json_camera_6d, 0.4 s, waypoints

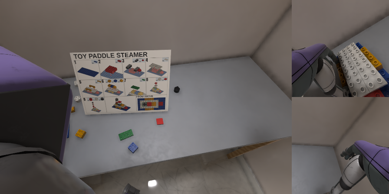R 381 -158 130, 0 57 82, 50 -71 50, 96, tips 15 -12 123, 21 106 124, 4 106 125, -13 107 122. L -462 197 586, -2 57 82, 96 -21 17, 42, tips 15 -8 120, 15 -86 122, 6 -45 63, -10 -43 56. Base. Head 30 55. Camera 615, 0 -57 -82
{"right": {"position": [0.381, -0.158, 0.130], "rotation": [-0.866, -0.410, 0.285, 0.500, -0.711, 0.496], "gripper": 0.096, "thumb": [0.015, -0.012, 0.123], "index": [0.021, 0.106, 0.124], "middle": [0.004, 0.106, 0.125], "ring": [-0.013, 0.107, 0.122]}, "left": {"position": [-0.462, 0.197, 0.586], "rotation": [-0.273, -0.796, 0.540, 0.962, -0.215, 0.169], "gripper": 0.042, "thumb": [0.015, -0.008, 0.120], "index": [0.015, -0.086, 0.122], "middle": [0.006, -0.045, 0.063], "ring": [-0.010, -0.043, 0.056]}, "base": [0.000, 0.000, 0.000], "head": [0.524, 0.959]}

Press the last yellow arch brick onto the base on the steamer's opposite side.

{"right": {"position": [0.381, -0.159, 0.130], "rotation": [-0.866, -0.409, 0.286, 0.499, -0.710, 0.496], "gripper": 0.096, "thumb": [0.015, -0.012, 0.123], "index": [0.021, 0.106, 0.124], "middle": [0.004, 0.106, 0.125], "ring": [-0.013, 0.107, 0.122]}, "left": {"position": [-0.461, 0.193, 0.581], "rotation": [-0.273, -0.795, 0.542, 0.962, -0.214, 0.170], "gripper": 0.045, "thumb": [0.015, -0.006, 0.125], "index": [0.016, -0.088, 0.125], "middle": [0.006, -0.045, 0.063], "ring": [-0.010, -0.043, 0.056]}, "base": [0.000, 0.000, 0.000], "head": [0.524, 0.959]}
